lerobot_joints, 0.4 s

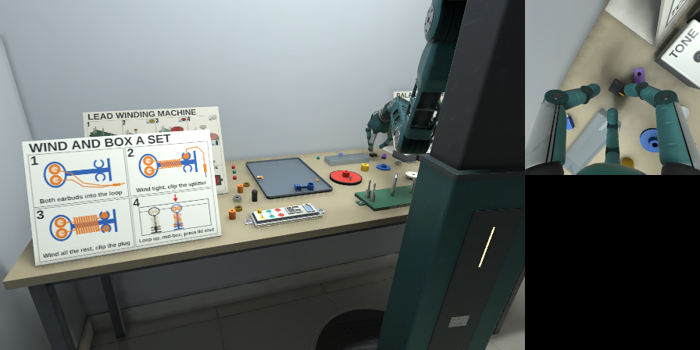R joints 20 16 93 27 -56 138, 584 -136 57, 33 -9 -94, -92 -25 -30, 43, tips 0 -30 152, 26 15 152, -26 15 152. Torso joints 686. Base. Camera -623 534 468, 91 -13 -40, -13 -99 1
{"j1.pos": 20.3, "j2.pos": 15.8, "j3.pos": 92.9, "j4.pos": 27.1, "j5.pos": -56.3, "j6.pos": 138.3, "grip.pos": 29, "thumb_x.pos": 0.0, "thumb_y.pos": -30.1, "thumb_z.pos": 152.2, "index_x.pos": 25.5, "index_y.pos": 14.7, "index_z.pos": 152.0, "middle_x.pos": -25.6, "middle_y.pos": 14.8, "middle_z.pos": 152.0, "t1.pos": 686.2, "forward.pos": 0.0, "left.pos": 0.0, "turn_left.pos": 0.0}

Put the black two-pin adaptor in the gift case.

{"j1.pos": 19.3, "j2.pos": 29.9, "j3.pos": 73.0, "j4.pos": 22.7, "j5.pos": -65.9, "j6.pos": 144.0, "grip.pos": 29, "thumb_x.pos": 0.0, "thumb_y.pos": -30.3, "thumb_z.pos": 152.3, "index_x.pos": 25.8, "index_y.pos": 14.5, "index_z.pos": 151.9, "middle_x.pos": -25.8, "middle_y.pos": 14.4, "middle_z.pos": 152.1, "t1.pos": 686.2, "forward.pos": 0.0, "left.pos": 0.0, "turn_left.pos": 0.0}
